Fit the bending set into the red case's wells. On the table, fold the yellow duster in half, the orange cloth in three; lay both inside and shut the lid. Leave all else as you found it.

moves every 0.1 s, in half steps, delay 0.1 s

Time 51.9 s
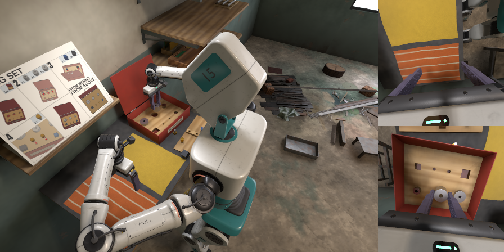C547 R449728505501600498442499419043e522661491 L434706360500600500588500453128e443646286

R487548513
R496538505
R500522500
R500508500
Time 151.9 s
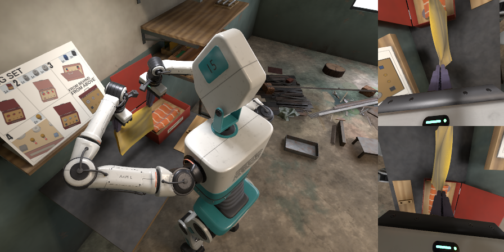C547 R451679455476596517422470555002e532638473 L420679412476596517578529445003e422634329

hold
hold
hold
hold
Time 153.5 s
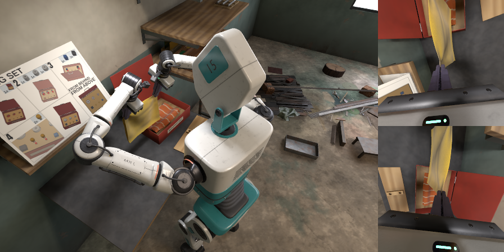C547 R457679479468592522425461554002e545641483 L426679435468592522575539446003e424629347

R524500603508500509500 L523500604510502510500e530490589
R518502605508500509500 L516500606508502509500e534494588
R508500607508502509500 L506502606508500509500
R491504606505502507500 L491504606506500508500
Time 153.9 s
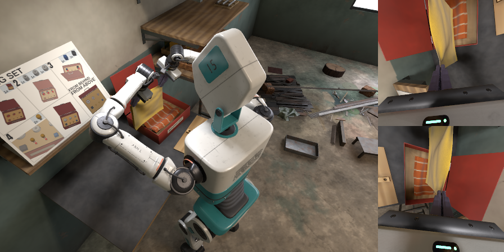C547 R462679505461588528429452551002e558645491 L430679461461588528571548449003e433626372

R473506602503500505500 L473506602505500507500
R463506599505500504500 L460508602
R457508597505500504500 L456510598505502504500
R459520588 L458520589
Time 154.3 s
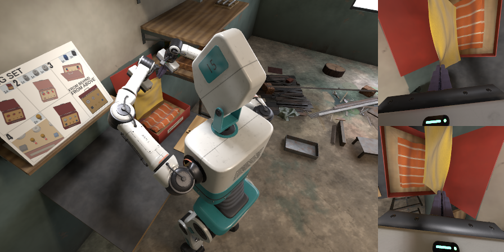C547 R456681524459587529430450551002e554647490 L425681481459587529570550449003e441630385

R465534575505502504500 L465534577
R482554547 L482554550
R502570520 L502570520
R518574494500500500500 L515572494
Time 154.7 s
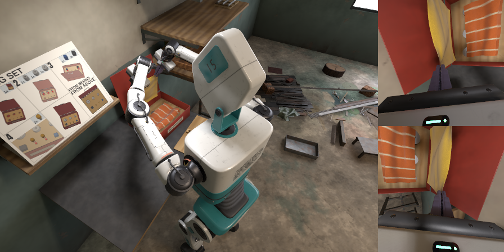C547 R451690538458585531431448550002e545650486 L420690495459586530570551449003e451639400

R529570477497500497500 L526568480500500500500
R538564469494498495500 L537564471497500495500
R546560466494498492500 L545560467495500491500
R549558465492500491500 L548558464492500491500
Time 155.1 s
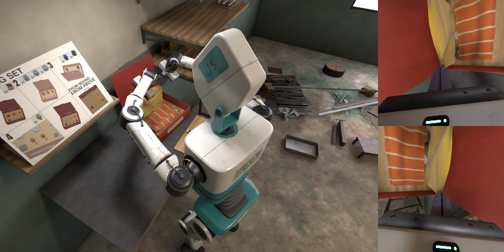C547 R459707532461587529429451551002e557659493 L428707489461588529571548448003e444644395

R549558465492500491500 L548558464492500491500
R549556465492500491500 L549558465493500489500
R549558465492500488500 L549558465493500489500
R548558464492500488500 L548558464492500491500
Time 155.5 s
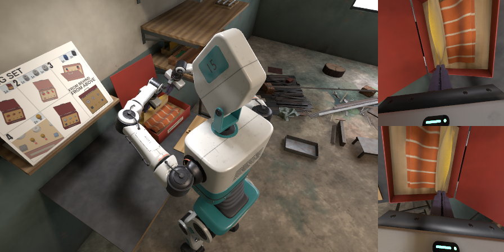C547 R469718526466591525427458553002e564663495 L437718482467591525574541446003e441647394

R548558464493500489500 L548556464492500491500
R549556465492500491500 L549556465493500489500
R549556465492500491500 L548556467493500489500e497514500
R546556466492500491500 L545556467492500491500e499518502
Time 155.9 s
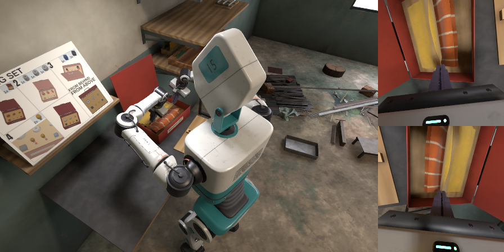C547 R479730518473594520424466555002e571668496 L448730475473594520576534445003e439651393

R543552470492500491500 L544550469492500491500e499520502
R531540478495500493500 L529538477495500493500
R516524487498500496520 L516526487498500496519
R507512495 L507514495
